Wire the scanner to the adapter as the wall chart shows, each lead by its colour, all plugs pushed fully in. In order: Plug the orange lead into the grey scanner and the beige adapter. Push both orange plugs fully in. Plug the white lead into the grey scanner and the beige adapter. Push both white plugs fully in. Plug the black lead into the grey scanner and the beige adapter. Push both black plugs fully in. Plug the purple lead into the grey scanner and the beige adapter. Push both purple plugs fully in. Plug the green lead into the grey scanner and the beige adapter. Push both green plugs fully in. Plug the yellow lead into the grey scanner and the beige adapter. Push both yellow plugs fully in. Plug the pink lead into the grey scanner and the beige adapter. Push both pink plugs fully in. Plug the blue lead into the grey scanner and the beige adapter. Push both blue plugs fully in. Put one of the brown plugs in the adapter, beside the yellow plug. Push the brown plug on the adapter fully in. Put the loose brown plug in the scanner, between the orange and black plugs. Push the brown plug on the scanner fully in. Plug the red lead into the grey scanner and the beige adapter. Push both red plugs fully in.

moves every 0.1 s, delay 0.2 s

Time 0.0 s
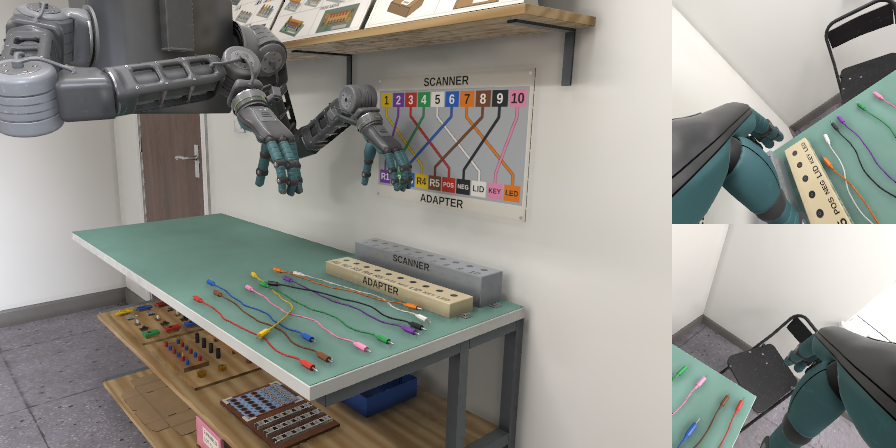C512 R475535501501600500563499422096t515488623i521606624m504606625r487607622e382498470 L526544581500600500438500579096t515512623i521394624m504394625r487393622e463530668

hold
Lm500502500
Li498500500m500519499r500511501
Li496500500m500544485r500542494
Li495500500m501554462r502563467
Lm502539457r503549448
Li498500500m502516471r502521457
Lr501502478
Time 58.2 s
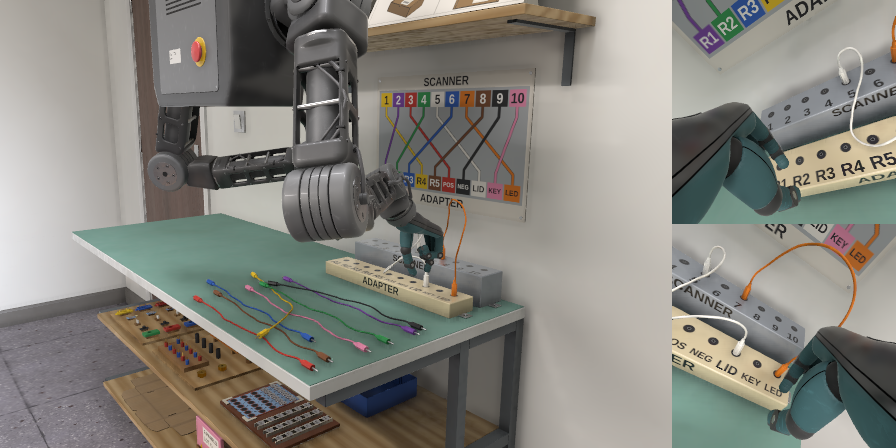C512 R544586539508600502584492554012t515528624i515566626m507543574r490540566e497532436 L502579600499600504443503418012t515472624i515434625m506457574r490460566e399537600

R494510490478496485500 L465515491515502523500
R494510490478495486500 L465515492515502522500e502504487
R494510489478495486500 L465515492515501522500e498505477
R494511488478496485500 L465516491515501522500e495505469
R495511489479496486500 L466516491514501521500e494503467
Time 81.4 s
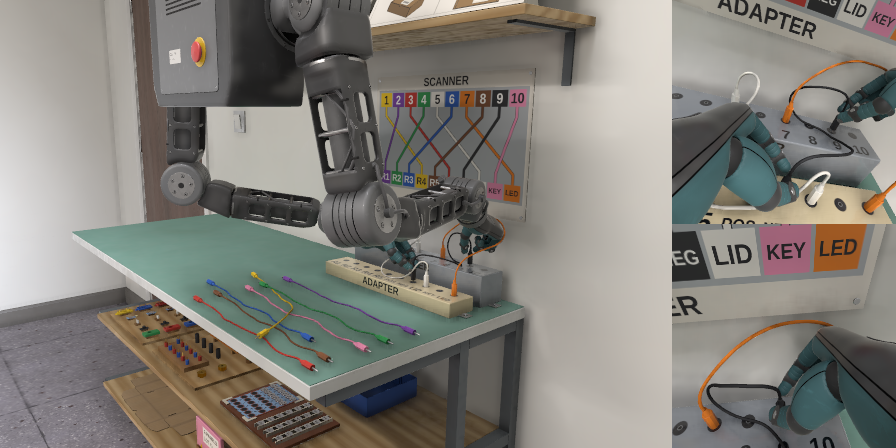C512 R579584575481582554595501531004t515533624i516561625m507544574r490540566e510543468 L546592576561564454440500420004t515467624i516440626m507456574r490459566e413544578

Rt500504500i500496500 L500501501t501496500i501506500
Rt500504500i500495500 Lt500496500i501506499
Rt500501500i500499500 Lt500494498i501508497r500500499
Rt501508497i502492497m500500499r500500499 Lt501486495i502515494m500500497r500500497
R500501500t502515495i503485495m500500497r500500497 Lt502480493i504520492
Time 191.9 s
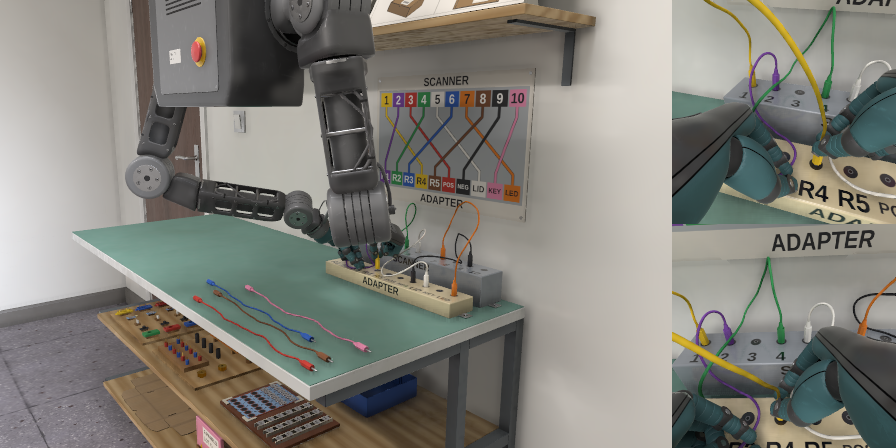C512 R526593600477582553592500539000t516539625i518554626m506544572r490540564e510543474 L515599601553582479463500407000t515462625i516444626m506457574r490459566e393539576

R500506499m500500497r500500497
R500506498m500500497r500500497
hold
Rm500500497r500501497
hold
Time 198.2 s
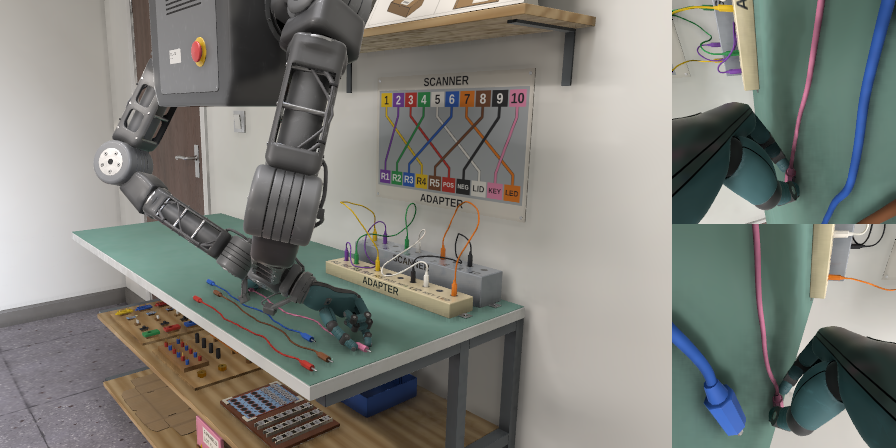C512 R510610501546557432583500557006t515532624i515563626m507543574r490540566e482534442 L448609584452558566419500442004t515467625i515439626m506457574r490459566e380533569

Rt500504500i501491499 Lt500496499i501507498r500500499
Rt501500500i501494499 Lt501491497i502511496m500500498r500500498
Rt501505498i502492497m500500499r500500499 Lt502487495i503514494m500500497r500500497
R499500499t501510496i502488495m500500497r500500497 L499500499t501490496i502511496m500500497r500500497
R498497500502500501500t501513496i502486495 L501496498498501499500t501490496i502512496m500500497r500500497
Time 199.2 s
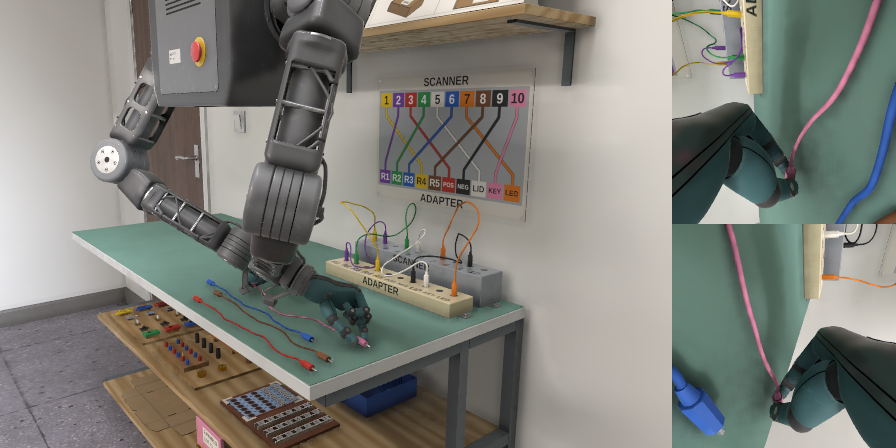C512 R510606502544563435583499556000t515535624i516557626m507544570r490540562e483533440 L451605583455563563418499443000t515465624i516443626m506456569r490459561e378532570

R531474524514502506500i501495499r500501499 L546473493485503493500
R531473525515502507500 L548474492485503493500
R531473524514502507500e516501499 L547474491484503492500
R531474524514502507500e517503501 L547474492484503492500
R532475525515502507500e515503503 L548476493484504492500
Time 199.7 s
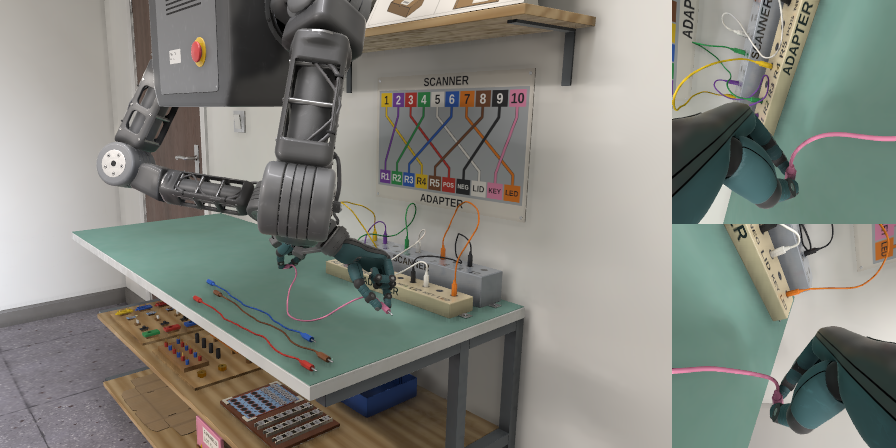C512 R524593515533581452586496552001t515535624i516558626m507544567r490541559e488532436 L473591577467583545414493449001t515465624i516443626m506456566r490458559e382534570

R532476524515502507500e514504505 L548479492483504492500e530512501
R533479525516502507500e514504507 L549483493482503492500e535513517
R534483526517502508500e515505508 L551487493481503491500t501492498i501508498e539513531
R535487527518503508500e515505509 L552489494480504491500i501507498e539509534
R536489527519503509500e516505510 L551491493479504491500t501491498i501509498m500499500e537505530
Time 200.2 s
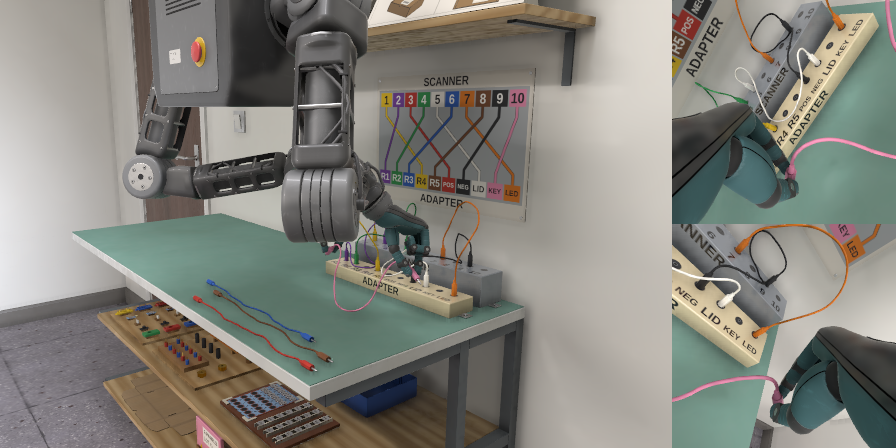C512 R541581528519595475588495547001t515535624i516558626m507544567r490541559e497534438 L500580572482597518410492457001t515465624i516443626m506456566r490458559e398541571

R536490526519503509500t502506499i501493498r500501500e516504511 L551491493479504490500t501490497i501510497m500499499r500499499e537502530
R537490526519503509500t502507498i501492497m500501499r500501499e517504512 L552492493480504490500t501489497i502512496m500499498r500499498e536499531
R536491527519503509500t501509498i501491497m500501498 L552492494480503491500t501488496i502513495e536496529
R536492526519503509500t501510497i501490496m500501498r500501498 L551493494480503491500t501487496i502513495m500500498e536493531
R536492526519503509500t501511497i502489496m500500498 L547498495481503491500t502486495r500500499e533490531
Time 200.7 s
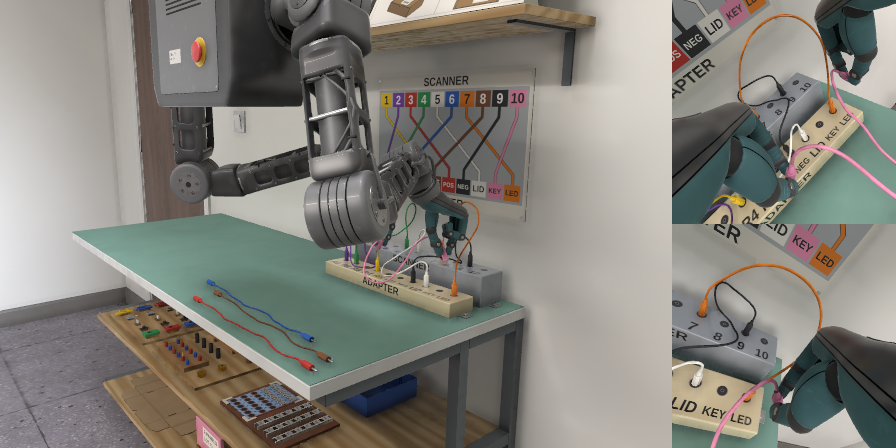C512 R561575546500599512592495539001t516535624i516557626m507544566r490542559e507537446 L531574566500598479405494469001t515465624i516443626m506455564r490457557e423543591

R536493526519503509500t501512496i502487495m500500498r500501498 L541506496483503492500e527491521
R532500523517502508500 L532518497487502494500t502487496e519495507
R527508519515502507500 L523529497490501496500
R521516515512502505500 L516536497493501497500
R516521512509502504500 L512536499495500497500
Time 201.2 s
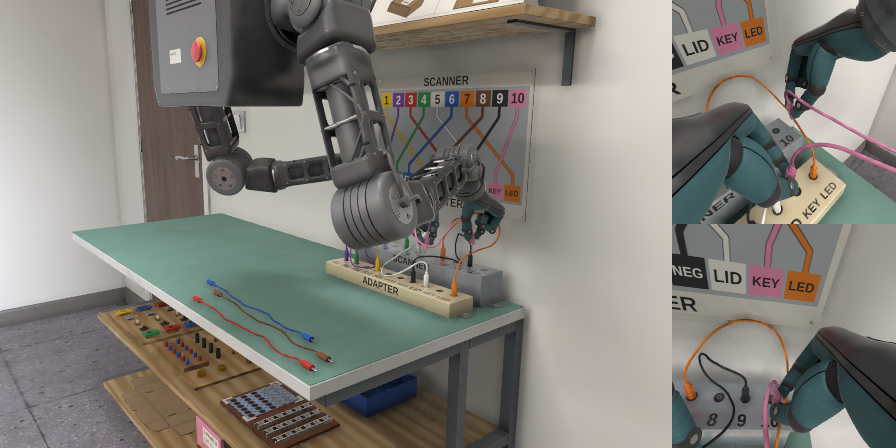C512 R579573561486589544594499533000t515535624i516557626m507545563r490543556e516539454 L554576561510587451403498476000t515464624i516443626m507455563r490457556e437539599

R510520507505501502500 L508528500496500498500
R506514504503501501500 L505519499497500499500
R503507502t501510497i502489496 L503510500t501489497i502512496
Rt500506499i501492498 Lt500493498i501509497
Rt500505499i501494498m500500501r500499501 Lt500494498i501507498m500500501r500500501
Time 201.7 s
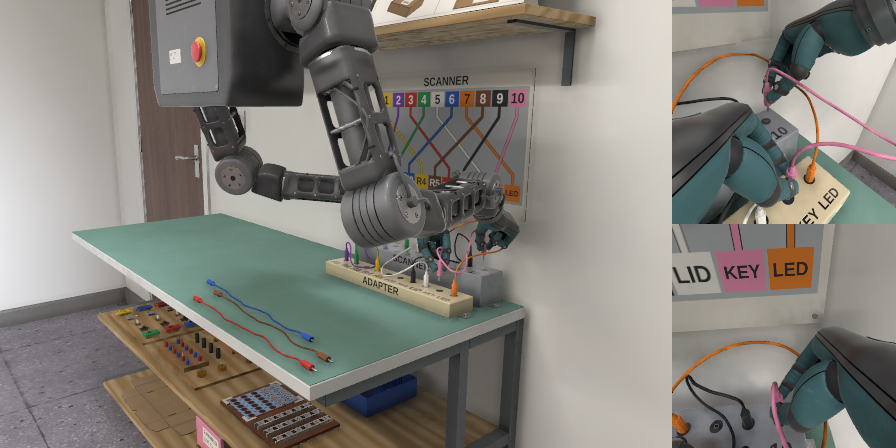C512 R586581566482582554595500531000t515535624i516557626m507545563r490543556e518539458 L559590560512582444403499478000t515465624i516443626m507455563r490457556e441539598

Rm500500502r500499502 Lm500500502r500500502
Ri501493498 Lm500501503r500501502
Rm500499502r500499502
hold
hold
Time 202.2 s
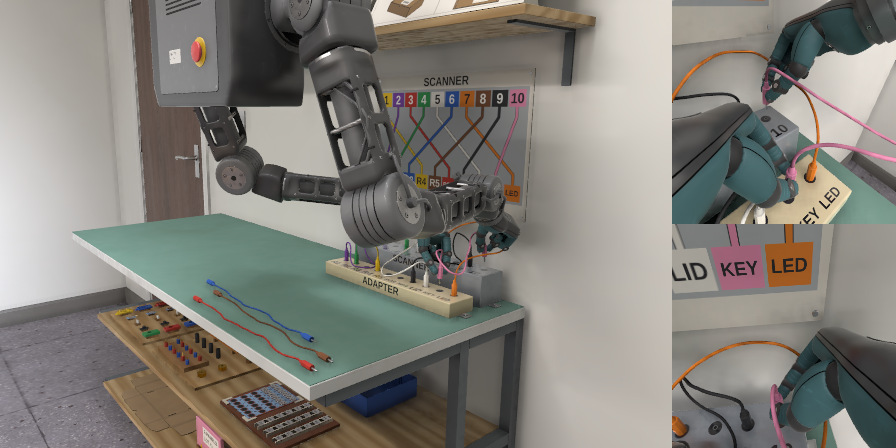C512 R586581566482582555595500531001t515534624i516557626m507545565r490542558e518539458 L559590560513582444403499477001t515465624i516443626m507456565r490458558e441539597

R500505501 L499504500
R501509503 L499509500
R501509502 L499509499
R501506501 L500506500
R500504500 L500504500
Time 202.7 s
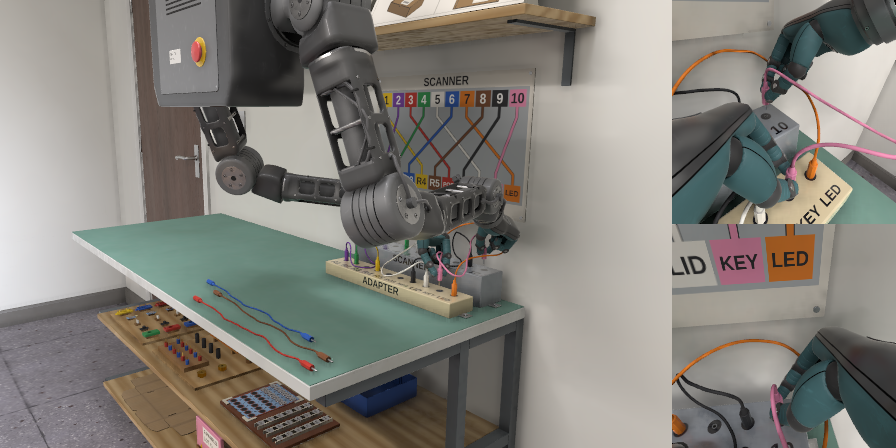C512 R586583566482582555595500531001t515534624i516557626m507544566r490542559e518539459 L559592560512582444403499477001t515465624i516443626m507456566r490458558e441539597

R500503500 L500504500
R500503499 L500503500
R500502500 L500502500
R500502500
hold
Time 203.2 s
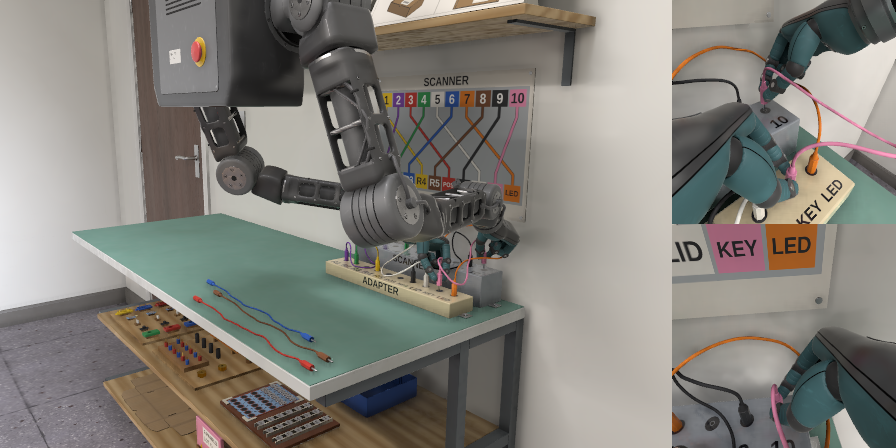C512 R586585567482582555595500531001t515534624i516557626m507544566r490542559e518540459 L559595560513582444403500477001t515465624i516443626m507456566r490458558e441539597

hold
hold
hold
hold
hold
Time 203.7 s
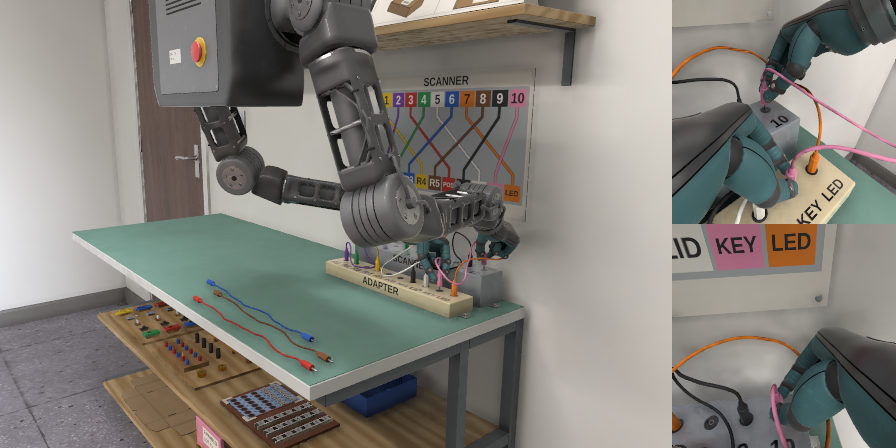C512 R586586567482582554595500531001t515534624i516557626m507544566r490542559e518540459 L559595560513582444403500477001t515465624i516443626m507456566r490458558e441539597

hold
hold
hold
hold
hold
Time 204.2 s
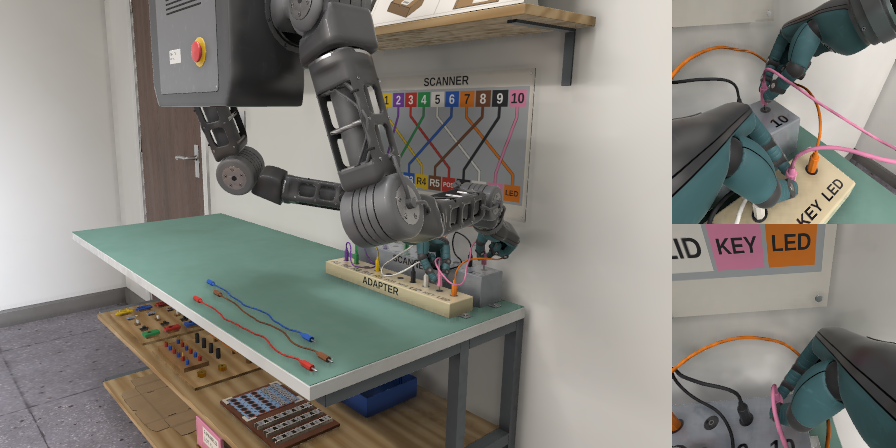C512 R586586567482582554595500531001t515534624i516557626m507544566r490542559e518540459 L559595560513582444403500477001t514465624i516443626m507456566r490458558e441539597

hold
hold
hold
hold
hold
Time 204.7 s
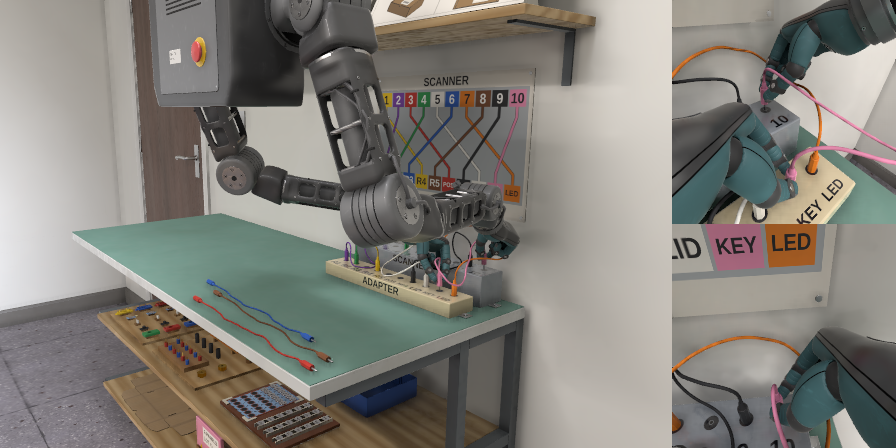C512 R586586567482582554595500531001t515534624i516557626m507544566r490542559e518540459 L559595560513582444403500477001t514465624i516443626m507456566r490458558e441539597

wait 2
R500501500t501508498i501492497 L499502500t501492498i501509497r500500501
R499503499t501509498i502491497r500501499 L499503500t501491498r500499500
Rm500501499 L499503499i501510497m500499499r500499499
Rr500501499 L499502499t502490497i502510496m500499498
Ri501491497m500501498r500500499 Lt501488497i502512496r500500498
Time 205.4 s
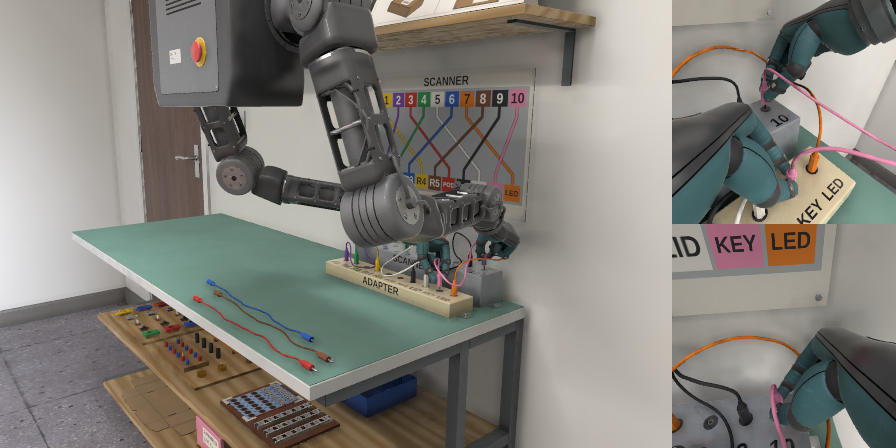C512 R586586567482582554595500531001t515534625i516556626m507544566r490542559e518540459 L559595560513582444403500477000t514465624i516444626m507456566r490458559e441539597

Lt502486496i503514495m500500498
Lt502484495i503515495
Lt502483494i503517493
Lt502481493i502519492r500499500
hold
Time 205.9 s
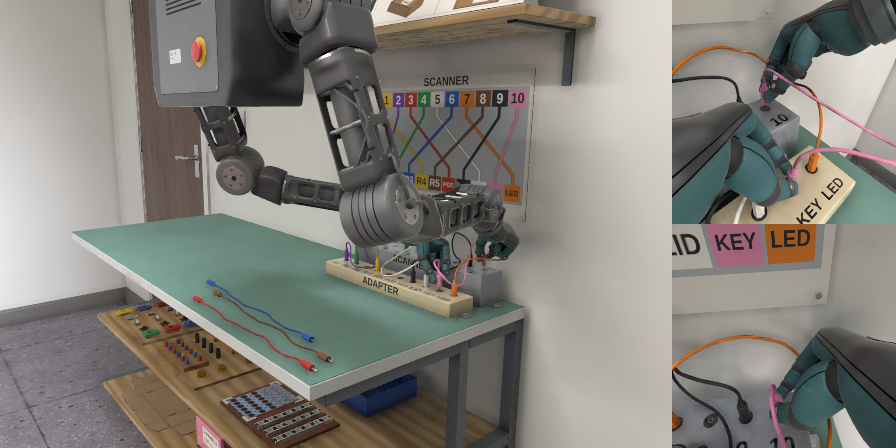C512 R586587566482582554595500531001t515535625i516556626m507545564r490542557e517540459 L559596560513582444403500477000t515465625i518444626m507455563r490457556e441539597

hold
R500501500
R499502500 L500501500
hold
Rt501510497i502490497
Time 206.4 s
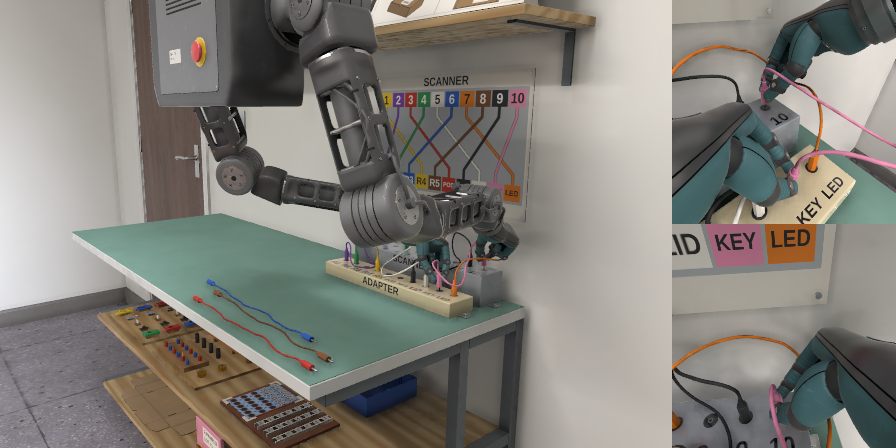C512 R586587566482582555595500531001t515535625i516556626m507545564r490542557e517540459 L559596560512582444403499477000t515464624i520445626m507455563r490457556e441539597

Rt501512496i502488496r500501499
Rt501514496i502486495m500500499
Rt501515495i502484494
Rt502517494i503483493
R500501500500500501500t502518493i503481492
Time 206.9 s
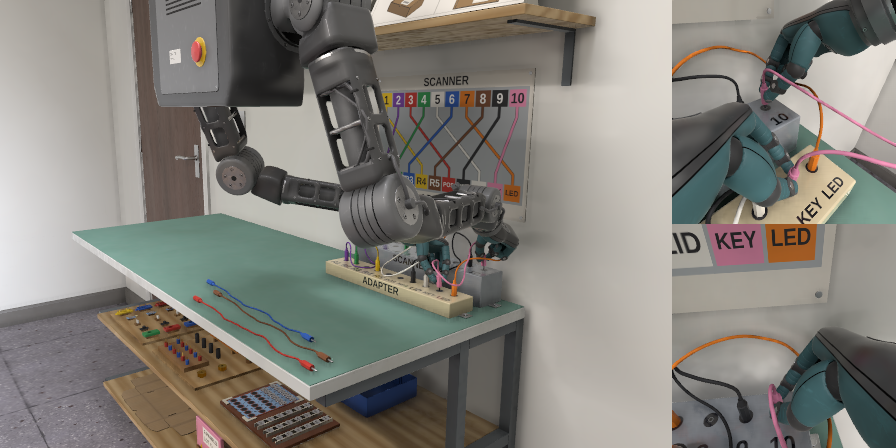C512 R586587566482582555595500531001t515535625i517556626m507545563r490543556e517540459 L559596560512582444403499477000t515464624i520445626m507455563r490457556e441539597

R501501499499500504500t502516495i502483494 L500502501499500504500
R503501499498500507500t501514496i500485495 L501502502498500507500
R502503500t501512496i500487495 L501503502499500506500
R499505500t501509497i499490496 L500505501
R497506499t501512497i501488496 L498506500
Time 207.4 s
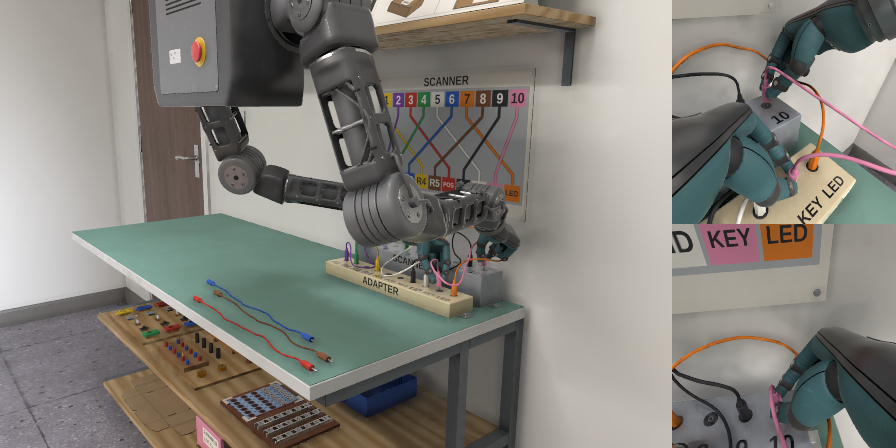C512 R586587566478582554595505531000t515535625i518556626m507545563r490543556e520539460 L559596560508582443403494477000t514464624i520445626m507455563r490457556e443538597

R498506499t502514496i502486495 L498506500
R499505500t502516495i503485494 L499505499
R498504500t502517494i503483493 L499504500
R498502500t502519494i503482493 L499502500
R499500500t502520493i503481492 L499501500
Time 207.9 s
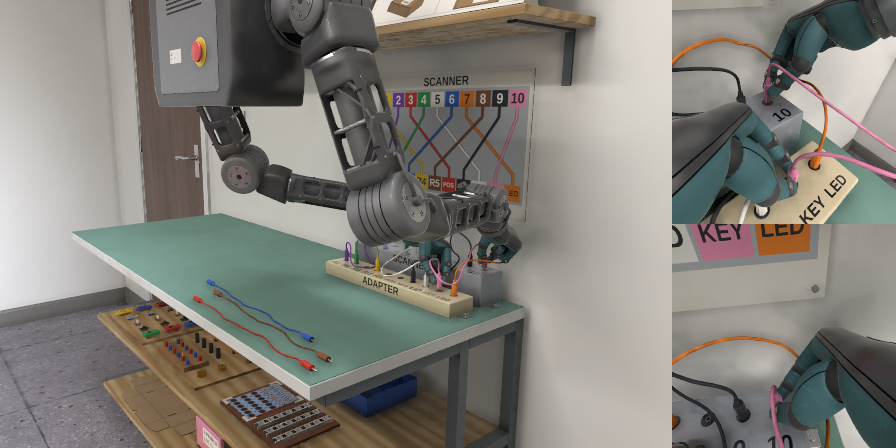C512 R587588566477581553595506531001t515535625i516555626m507545563r490543556e520539460 L559597561507582443403492477000t514464624i520445626m507455563r490457556e444538597

hold
L500501500
Rt501514496i501486495
Rt501510497i501490497
Ri501490497
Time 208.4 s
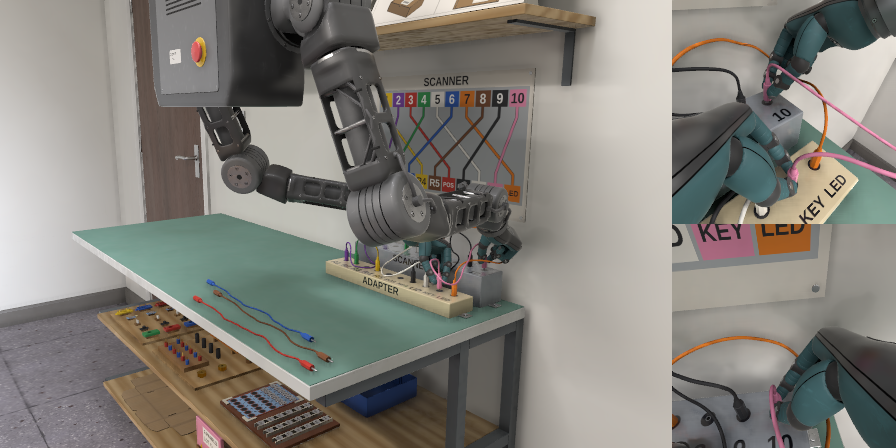C512 R587588566477582553595507531000t515535625i517556626m507545563r490543556e520539460 L559597561506582443403492477000t514464624i520445626m507455563r490457556e444538597

R500501500t501507498i501494498m500500502r500499502 L500501500t502487496i499514494m500500502r500501502
R501501501t501501499i500501499m500499504r500499505 L501500500t501497499i497503498m500501507r500503506
Rt500497499i499506499m500497508r500496507 Lt501504500i497495499m500501508r500501507
Rt500496500i499506499m499499508r500498507 Lt501505500i498493500m500500507r500501506
R500500500i499505499r500499505 Li498493500r500500503
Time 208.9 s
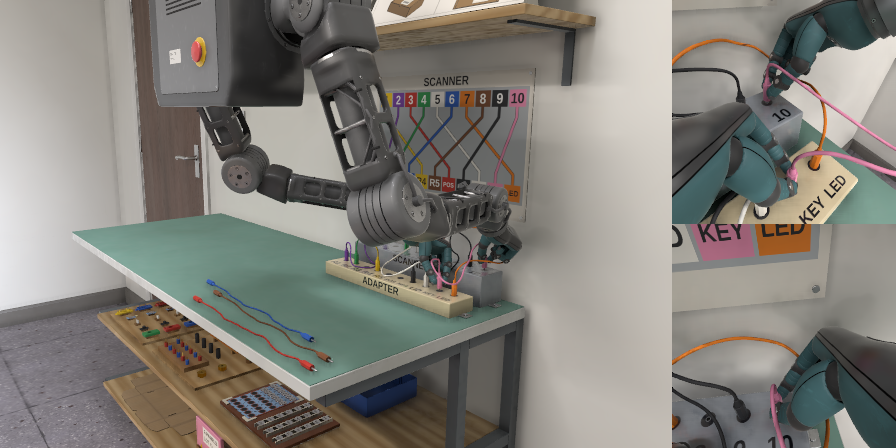C512 R587588566477582553595507531001t515534625i516557626m507545565r490542559e520539460 L559597561506582443403492477000t514465624i518444626m507456566r490458559e445538597

Ri499502500m500501503 L502499501i499496500m499500505r500500503
R500496501501500499500m500500502 L501496500500500498500i499500500m499499505r500500504
R499492501501500497500 L501491499500500495500i500501500m499499505r500500504
R498490502501500496500 L501488498500501494500r500500503
R498491502501499496500t500501500 L500490498501501495500m500500501
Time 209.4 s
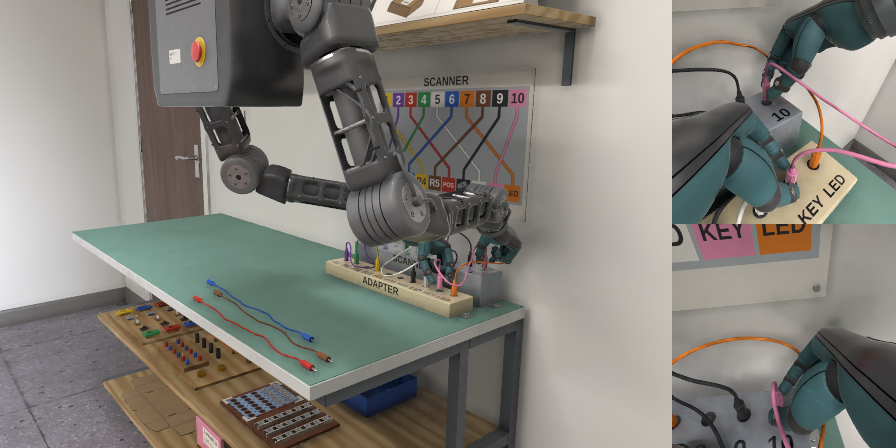C512 R587587566478581554595506531008t515530625i515563625m506543574r490540566e520539460 L559596560509582444403494477008t515469624i515437626m506457576r490460566e443539597

R498495501501499497500 L499494498m500500498r500500499
hold
L500499500m500500498
R501500500 Lm500501498r500500499
hold
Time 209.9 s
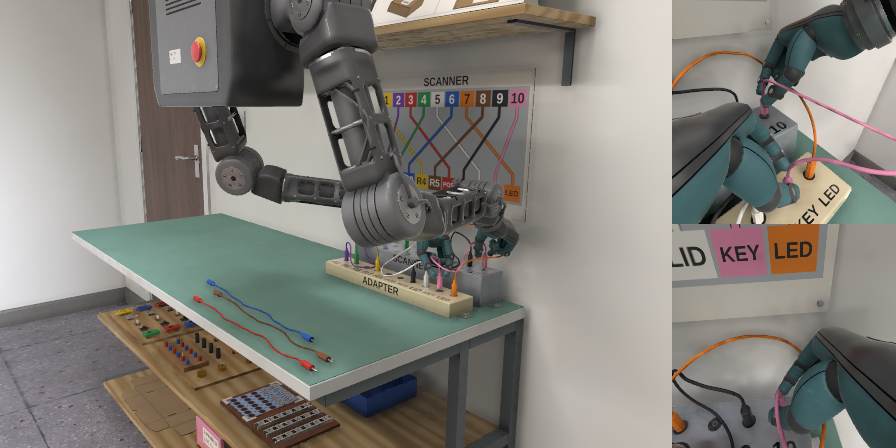C512 R586584567482582554595500532007t515531625i515563625m506543574r490540566e518539459 L559592560513582444403500478008t515470624i515438625m506456576r490460567e441539597

hold
hold
hold
hold
Rt500505500i500497500 L501502500t500496500i500503500
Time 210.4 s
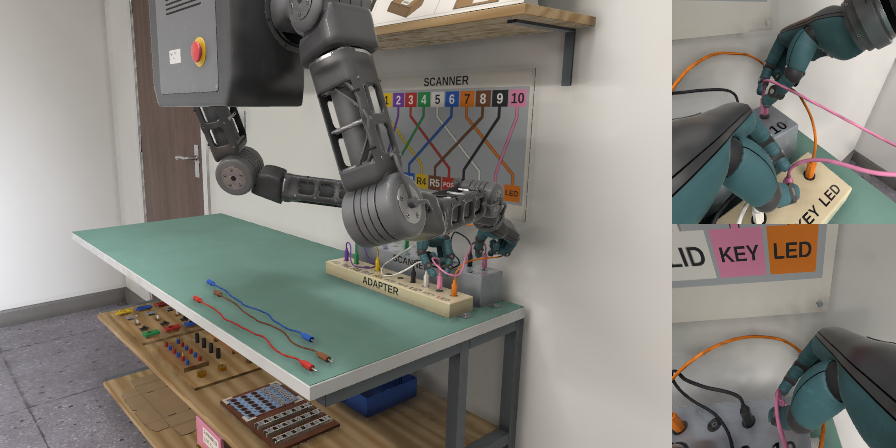C512 R586584567481582555595500532007t515531625i515563625m506543574r490540566e518539459 L559592560513582444403500478007t515470624i515438625m506457574r490460566e441539597

Rt500506500i500495500 L501503500t500495500i500505500
R501499500t500506500 Lt500495500i500505500
Rt500506500i501495500 Lt500495500i501505500
Rt500506500i501495500 Lt500501500i501505500
Ri501495500 Lt500497499i500504499
Rt501507498i501494498 Lt501492497i501507497m500500498r500500498
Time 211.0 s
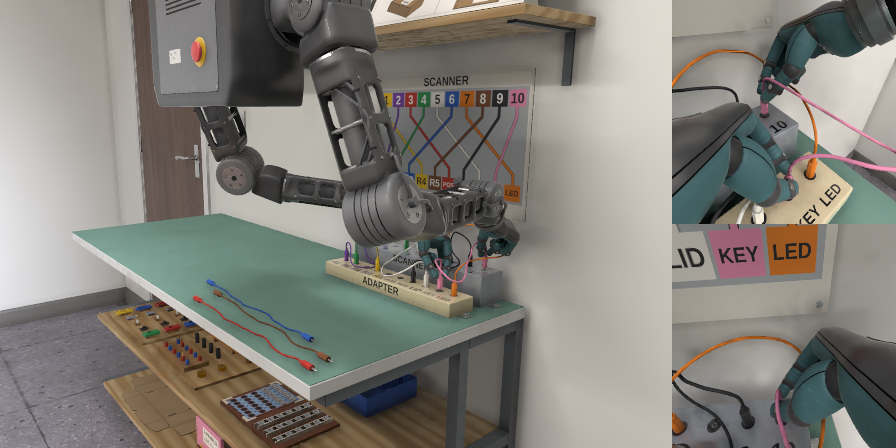C512 R586584567481582555595500532000t515538625i516558626m506543574r490540566e519539459 L559593560513582444403500478000t515465625i516443626m506457574r490460566e441539597

R499501500t501515495i502487495m500500497r500500498 Li501505497m500500497r500500497
R499503499t502521492i503481492r500500497 L499502500t500490497i501506498r500500497
R499505499t502521492m500500497r500500497 L499504500t500492498m500500497r500500497
R499507498m500500497r500500497 L498506499r500499498
R498508498m500500497r500500497 L497507499i501507498
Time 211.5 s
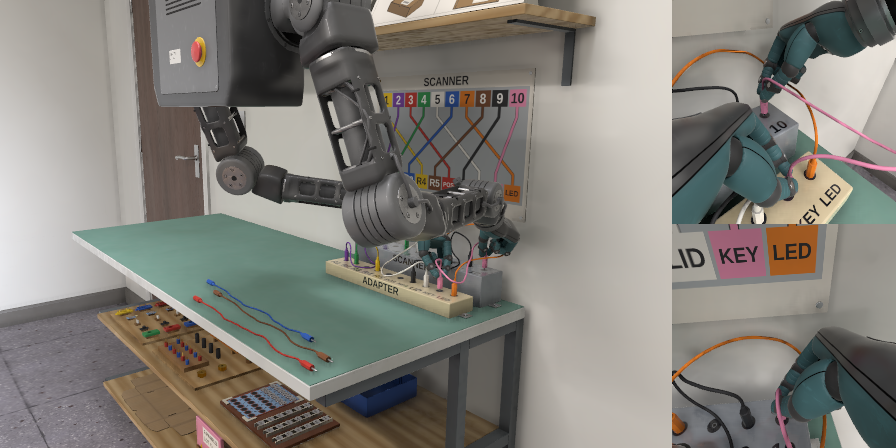C512 R586584567482582555595500532000t515541625i516556626m506543572r490540564e518539459 L559593560513582444403500478000t516463624i516445625m506457572r490460563e441539597

R497508497m500500497r500500497
R497508498
Rm500500497r500501497
hold
Rm500500497r500501498
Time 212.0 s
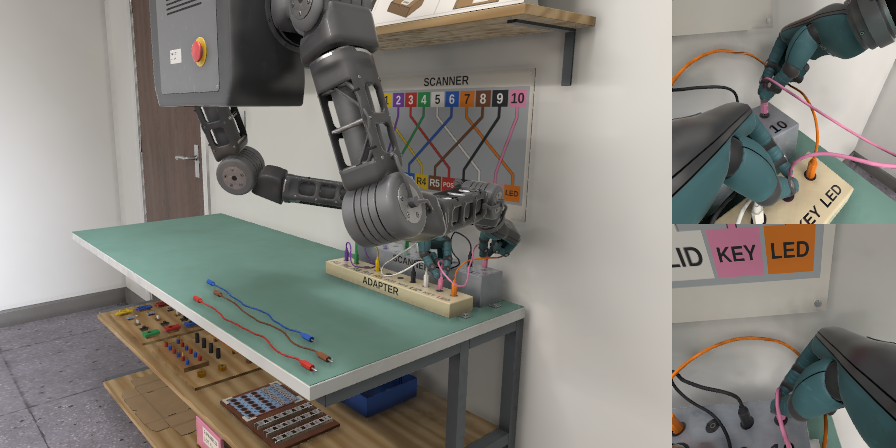C512 R586585567482581555595499532000t516541625i516556626m506544568r490540560e518539459 L560593560514582444403501478000t516463624i516445625m506457570r490459561e441539597

L496507500
R496508497m500501498r500501499 L494508500
R495510496 L493509500
R494511496 L492511499
R494513496 L492513499
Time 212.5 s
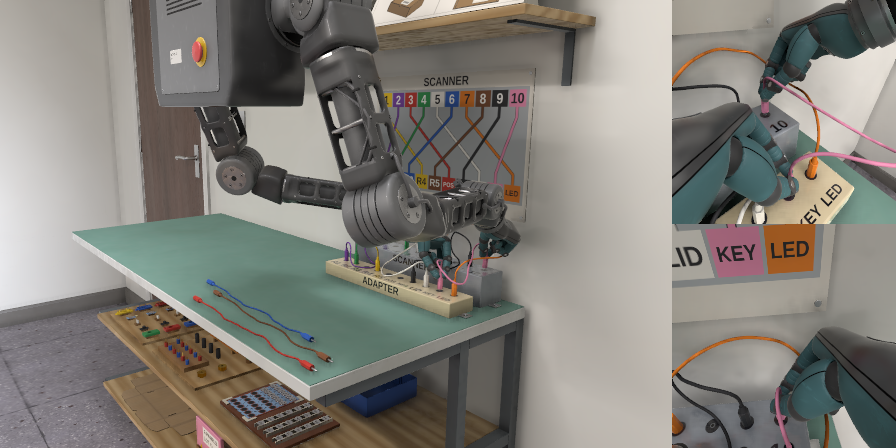C512 R586585567482581556595499532000t517541625i516556626m506545564r490542557e518539458 L559593560514582444403501477000t516463624i516445625m506457570r490459561e441539597

R494514496 L491515499
R493515496 L491514499
L491513499
hold
hold
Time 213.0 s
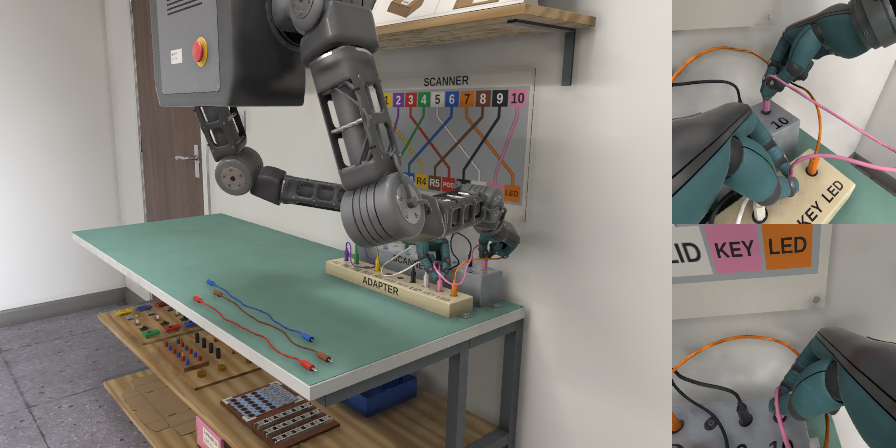C512 R586586566482581556595499532000t518541625i516556626m506545564r490542556e517539458 L559595560515581444403502477000t517463624i517445625m506457570r490459561e440539597

hold
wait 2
R498505498t499517493i503484493 L497506499t499494498i501505498
R501501500t498505497i501494497m500500502r500499504 L501501499t499500499i500499499m500500502r500501502
R501500500t497492499i499505499m500499508r500499505 L502500499t498507500i498492500r500501504
R501499500t497488499i498509500m500498509r500499505 L501500500t498509500i498490500m500500502r500501504
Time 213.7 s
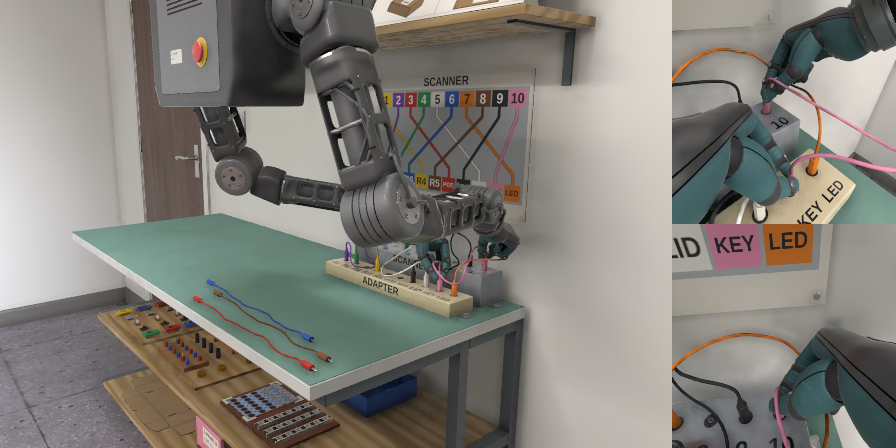C512 R586586566482581555595500532000t518541625i518556626m506545564r490542557e518539459 L559594560514582444403501478000t517463624i517445625m506457570r490459561e441539597

R500497497t497487500i498510501m500500503r500499506 L498496502t498509501i498490501m500500502r500500503
R499492495t499493500m500500502 L495491505t499504500i499495500m500500502
R496486489i499502500m500500502 L489484509t500501500i500498500m500500502
R493481484m500500502 L482477512
R486478479499500500500m500500502 L472475513502499501500
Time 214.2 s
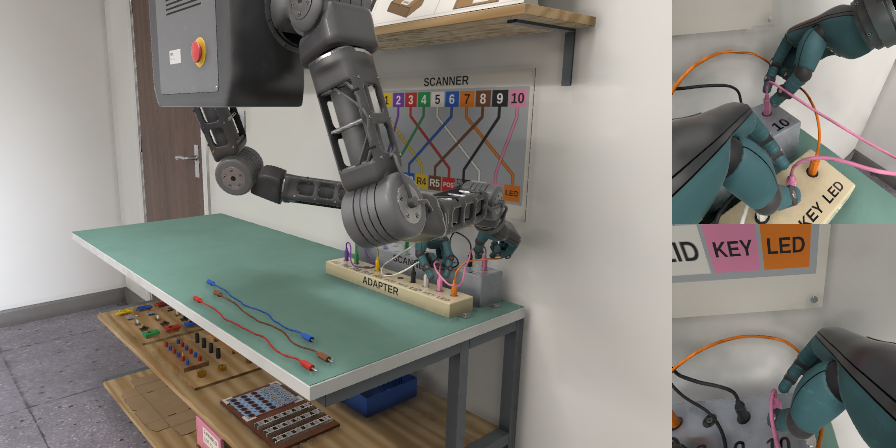C512 R586584564482582555595500532012t515527624i515566626m506543572r490540565e518539456 L558592561513582444403500478012t515473624i515435625m506457573r490460566e438539599

R480478477498500499500 L464478513504499502500
R473484478495499498500e485493475 L457486512507499504500
R468492480491498496500i500499500 L453494511511498506500
R464500483487498494500 L451500510514497507500
R460505484485498494500 L449503509515497507500e462495504
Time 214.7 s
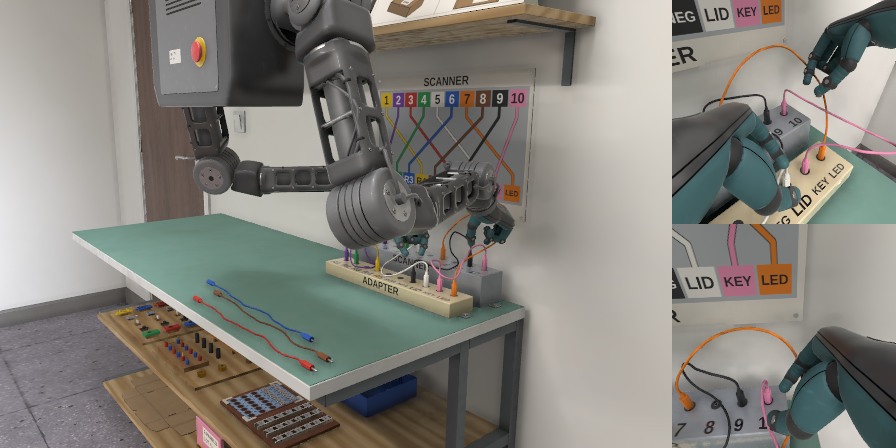C512 R576573553484585550595499532012t515527624i515566626m507543574r490540566e510536443 L540581569511587452403498475012t515473624i515434625m506457574r490460566e419539604

R458507485484498493500 L449504509515497508500
R459508485484498493500 L450503509515496508500
R459508484484498493500 L450504508515496508500
R459508484484498493500 L450504508515497508500
R459508485484498493500 L449504509515497508500
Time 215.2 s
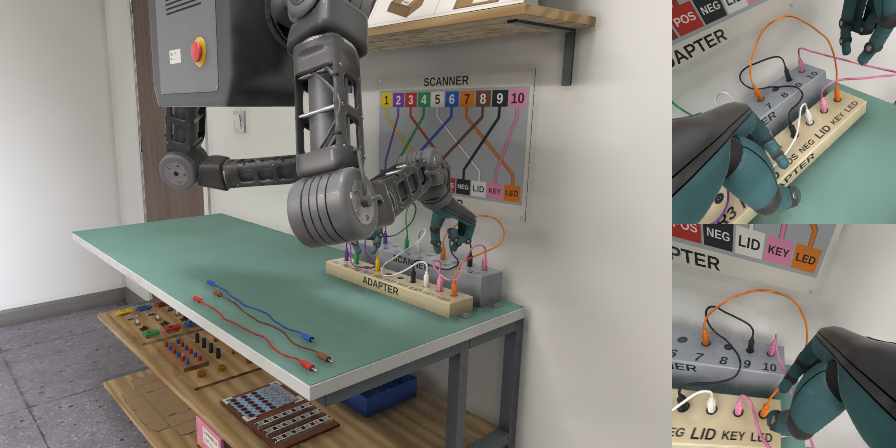C512 R555576543494597524593497536012t515527624i515566626m507543574r490540566e495534439 L512582575502597478406494467012t515473624i515434625m506457574r490460566e399536605

R459508485484498493500e478495495 L449505510516497508500
R459509484484498493500 L450506509517497508500
R460510484483498492500 L451506508517496508500
R460511485482498492500 L450507508517496509500e477487498
R459512485481498492500 L450509509518496510500e480488498
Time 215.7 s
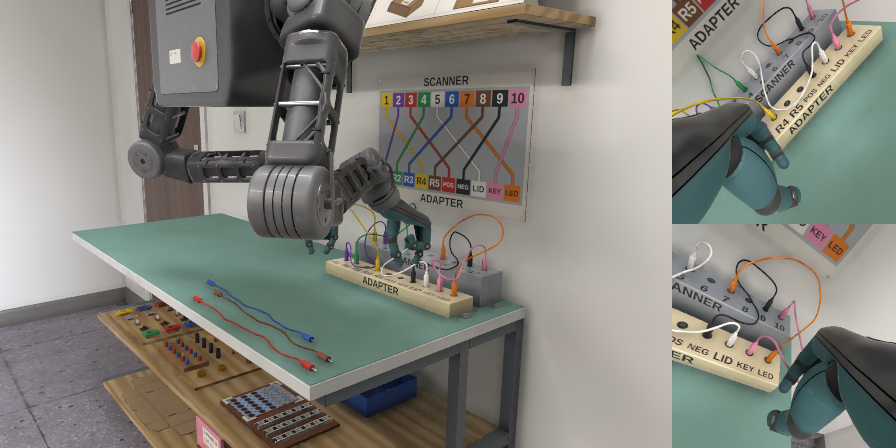C512 R535580534506600498592496540012t515527624i515566626m507543574r490540566e485532437 L487584581490599503409492460012t515473624i515434625m506457574r490460566e385530604

R460513485481498492500 L451509509519496509500e482489495
R460513484481497492500 L451509508519496509500e483490494
R459513484481497492500 L450509508518496510500
R460514485481498491500 L451509509518496510500
R460514485481498491500 L451509510519496509500
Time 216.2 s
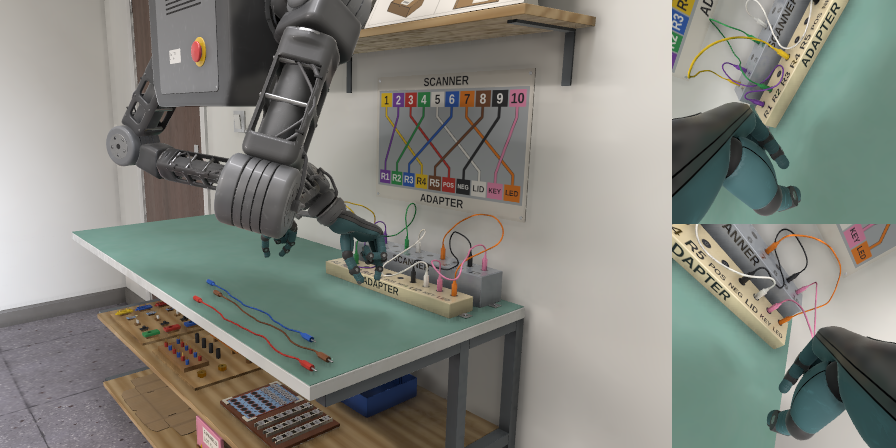C512 R514585525522591465589496545012t515527624i515566626m507543574r490540566e473530439 L460588587473590534414493450012t515473624i515434625m506457574r490460566e373523602

R460514484481498492500 L451509510518495509500
R461513484482498492500 L453509509517495509500
R465512486483498493500 L457509508516496508500
R474509489487499495500 L467507506513497506500
R483506493491499497500 L479504504508498504500e493498488
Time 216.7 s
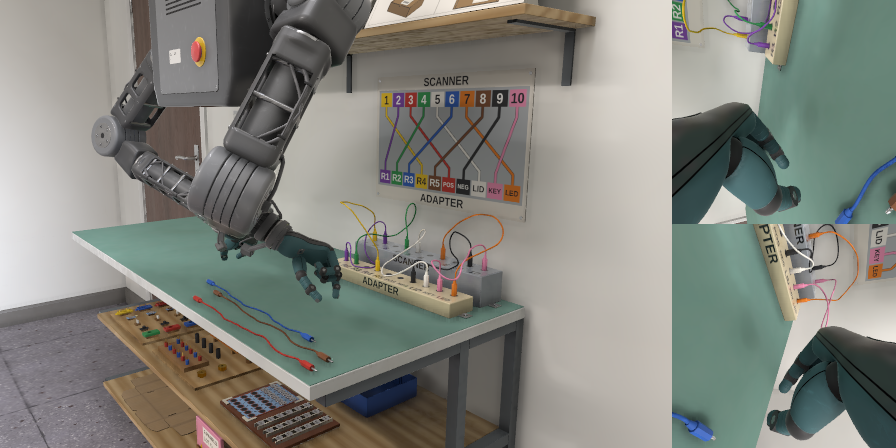C512 R493591516537569439586498550012t515527624i515566626m507543574r490540566e464529446 L433592593456569557419497441012t515473624i515434625m506457574r490460566e367519599

R492503497 L490502502504499502500e494498489
R497501499499500499500
hold
hold
R502513500500498501500 L500513500500500501500
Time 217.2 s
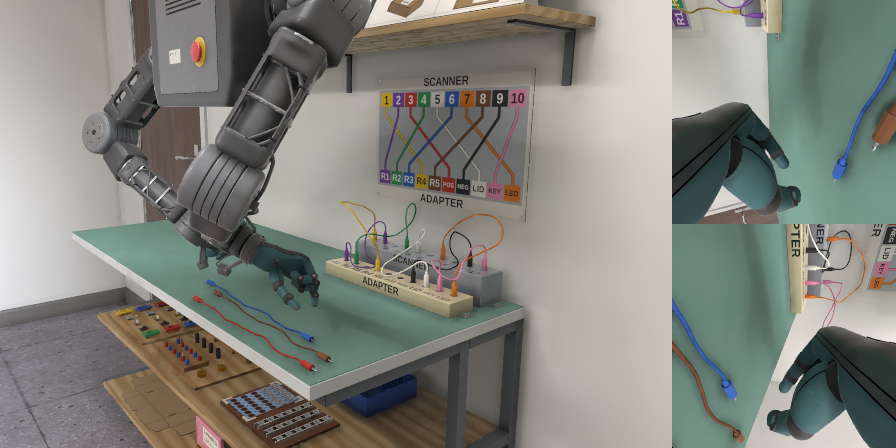C512 R484594512543558430585500552012t515527624i515566626m506543574r490540566e460529450 L422593595450558565421501438012t515473624i515434625m506457574r490460566e364518595

R503527500500496501500 L499525500
R504533499500495500500 L499531500500499501500
R503532499500496500500 L499530499
R502525499500497500500 L500524499
R501516500 L500515500
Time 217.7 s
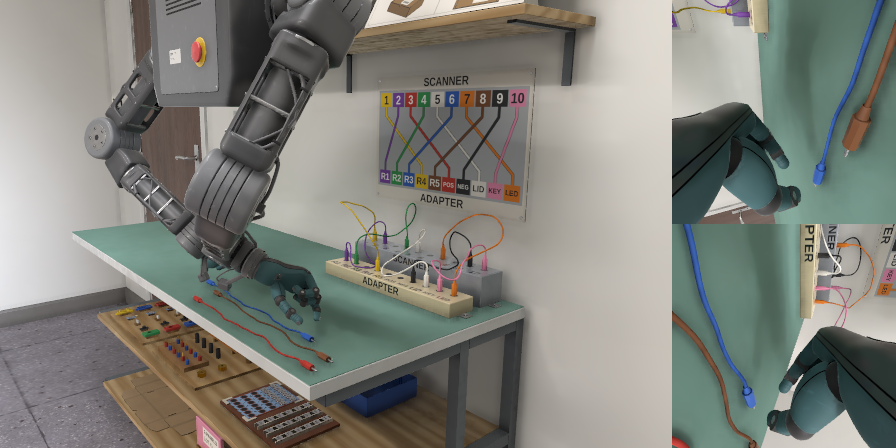C512 R486605512546558433582500557012t515527624i515566626m506543574r490540566e463532453 L422604595448556564422500438012t515473624i515434625m506457574r490460566e368523590

R500508500 L499507501
hold
Rt501501500
hold
R499503500 Lt501499500
